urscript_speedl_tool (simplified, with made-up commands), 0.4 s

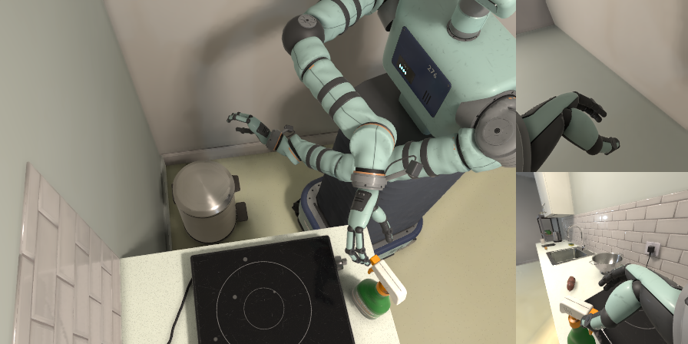R 238 804 248, 45 67 -59, -75 -8 -65, 55, tips 13 5 105, 18 73 106, 4 73 105. L -47 1148 743, -83 45 32, 42 89 -16, 39, tips 12 -14 104, 17 -66 105, 4 -65 105. Camera 1976, 2 89 45, 100 -2 0

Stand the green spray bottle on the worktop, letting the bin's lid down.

right: speedl(in_tool([-0.085, 0.011, -0.150, -0.13, -0.06, 0.28]), a=5)
right: rq_move(80)
right: set_thumb([0.000, 0.000, 0.000])
right: set_index([0.000, 0.000, 0.000])
right: set_middle([0.000, 0.000, 0.000])
left: speedl(in_tool([0.001, 0.000, 0.001, 0.00, 0.00, 0.00]), a=5)
left: rq_move(130)
left: set_thumb([0.000, 0.000, 0.000])
left: set_index([0.000, 0.000, 0.000])
left: set_middle([0.000, 0.000, 0.000])
